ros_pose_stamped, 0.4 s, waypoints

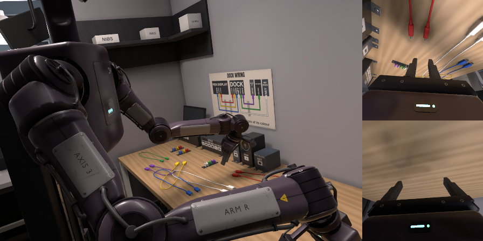R 628 -227 89, 42 13 -90, -30 95 0, 110. L 496 429 76, -38 24 -89, -55 -84 0, 29. Base. Camera 325 -682 554, 0 98 -22, 99 -3 -15
right_pose: {position: {x: 0.6284, y: -0.2273, z: 0.0892}, orientation: {x: -0.147, y: 0.963, z: 0.033, w: 0.222}}
right_gripper: {position: 0.1100}
left_pose: {position: {x: 0.4961, y: 0.4287, z: 0.0758}, orientation: {x: -0.932, y: 0.280, z: 0.221, w: 0.065}}
left_gripper: {position: 0.0288}
base: {forward: 0.0000, left: 0.0000, turn_left: 0.000}

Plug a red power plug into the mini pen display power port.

right_pose: {position: {x: 0.6277, y: -0.2240, z: 0.0907}, orientation: {x: -0.148, y: 0.963, z: 0.032, w: 0.222}}
left_pose: {position: {x: 0.4952, y: 0.4314, z: 0.0751}, orientation: {x: -0.932, y: 0.280, z: 0.220, w: 0.064}}
base: {forward: 0.0131, left: -0.0213, turn_left: -0.043}
